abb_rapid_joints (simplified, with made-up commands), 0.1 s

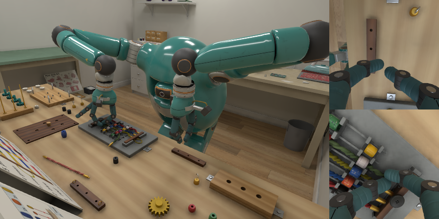R joints 126 59 -90 126 94 -81 143, 410 -105 31, 7 -9 -99, 64 -76 11, 38, tips 0 1 140, 12 8 144, -12 103 128. L joints 151 90 -115 131 -68 77 62, 381 243 93, -7 0 -100, 100 0 -7, 48, tips 0 9 145, 12 -9 146, -12 -103 128. Torso joints 354. Base. Camera 851 517 434, -73 -54 -42, -60 80 4
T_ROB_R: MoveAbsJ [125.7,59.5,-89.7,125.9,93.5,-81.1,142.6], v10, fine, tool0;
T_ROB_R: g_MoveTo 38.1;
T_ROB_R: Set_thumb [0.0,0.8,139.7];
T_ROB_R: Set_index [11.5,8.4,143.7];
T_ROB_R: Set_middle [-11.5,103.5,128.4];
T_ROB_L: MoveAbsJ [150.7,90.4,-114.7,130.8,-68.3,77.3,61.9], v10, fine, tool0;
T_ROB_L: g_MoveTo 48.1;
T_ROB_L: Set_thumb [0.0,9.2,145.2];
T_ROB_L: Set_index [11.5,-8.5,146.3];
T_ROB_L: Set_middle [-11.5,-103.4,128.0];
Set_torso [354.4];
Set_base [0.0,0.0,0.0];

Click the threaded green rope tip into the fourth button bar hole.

T_ROB_R: MoveAbsJ [125.7,59.5,-89.7,126.0,93.5,-81.1,142.5], v10, fine, tool0;
T_ROB_R: g_MoveTo 23.3;
T_ROB_R: Set_thumb [0.0,16.0,128.1];
T_ROB_R: Set_index [11.5,-9.5,134.1];
T_ROB_R: Set_middle [-11.5,103.5,128.6];
T_ROB_L: g_MoveTo 48.4;
T_ROB_L: Set_thumb [0.0,9.1,145.2];
T_ROB_L: Set_index [11.5,-8.4,146.3];
T_ROB_L: Set_middle [-11.5,-103.5,127.9];
